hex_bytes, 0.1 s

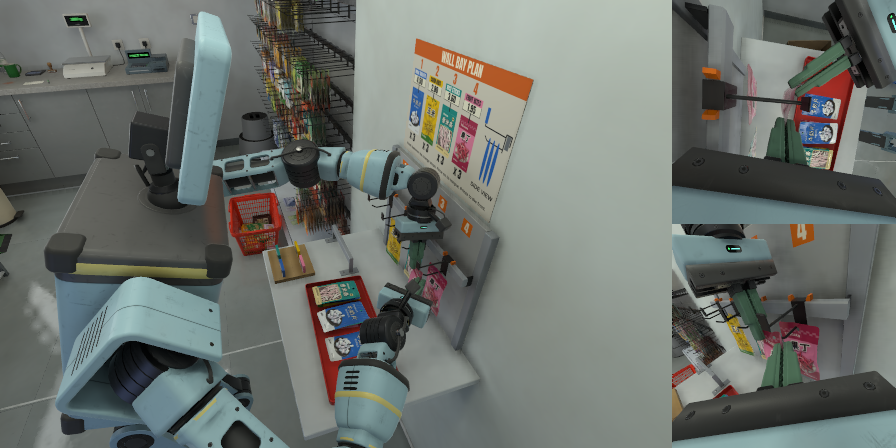R 202 637 615, 53 17 83, 84 -1 -54, 2. L 201 625 676, -4 95 -30, -98 -9 -18, 2. Base. Camera 1674, 0 59 80, 100 0 0

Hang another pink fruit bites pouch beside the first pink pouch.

7F680C805800800800FE87FC7F2806800800800FFF800800800
